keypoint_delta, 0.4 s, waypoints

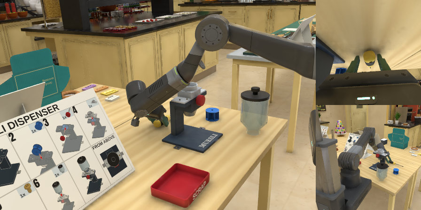R -24 546 1212, 34 78 52, -84 0 54, 53. Base. Camera 1325, -2 36 93, 100 6 0

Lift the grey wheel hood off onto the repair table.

R490403515518516462457514504 B500500500
